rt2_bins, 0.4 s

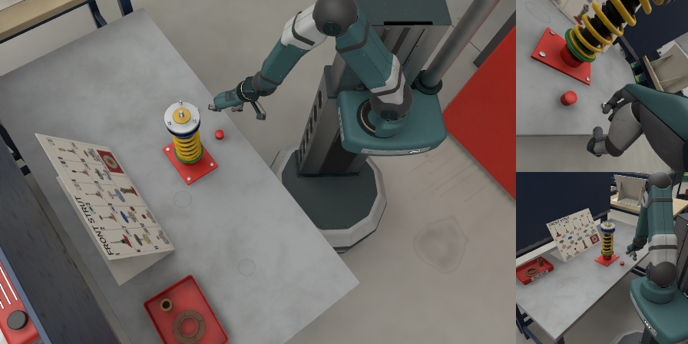R -71 -453 68, -21 0 -98, -2 -100 0, 18, tips 16 24 106, 17 70 108, 6 44 75. Base. Camera 699 -464 1372, -38 7 -92, 6 100 6

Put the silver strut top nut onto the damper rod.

0 129 128 128 128 128 128 206 128 128 128 128 128 128 128 128 128 93 127 144
